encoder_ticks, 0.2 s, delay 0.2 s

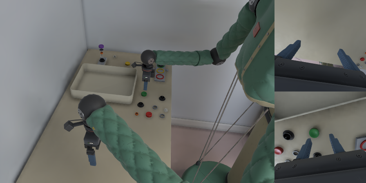R joints 3 30 -20 113 30 -102 28, 582 -285 862, 0 0 -100, 0 -100 0, 52. L joints 47 57 -54 108 68 -94 43, 716 369 1075, 0 0 -100, 0 -100 0, 110. Torso joints 916. Base. Camera 542 867 1803, 6 -75 -65, -99 -12 4
2084,2393,1823,3329,2391,882,2369,52,2581,2698,1433,3274,2826,975,2533,110,916,0,0,2048

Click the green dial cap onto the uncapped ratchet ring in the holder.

2091,2373,1803,3308,2373,896,2374,52,2581,2698,1433,3276,2826,975,2534,110,916,0,0,2048
